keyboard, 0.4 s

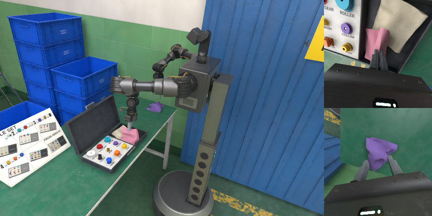R 24 913 1783, 0 100 0, -99 0 -15, 54. L -167 948 1311, -9 98 -20, 41 22 89, 2. Base. Camera 1845, 4 50 87, 100 -8 0

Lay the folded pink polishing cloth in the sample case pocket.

L> d15 f29 w31 k8 j3 x2
